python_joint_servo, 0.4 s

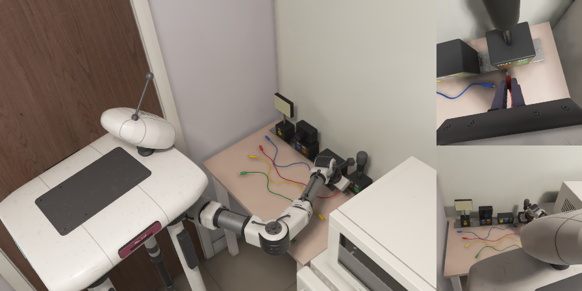R joints 81 93 -91 99 79 -65 29, 785 -291 52, 45 -7 -89, -14 -99 1, 10. Torso joints 502. Base. Camera -215 -918 1378, 43 61 -67, 73 -67 -14
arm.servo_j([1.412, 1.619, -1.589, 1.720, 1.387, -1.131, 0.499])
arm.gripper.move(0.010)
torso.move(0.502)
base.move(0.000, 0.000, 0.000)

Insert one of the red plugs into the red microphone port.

arm.servo_j([1.387, 1.614, -1.587, 1.683, 1.387, -1.132, 0.485])
arm.gripper.move(0.000)
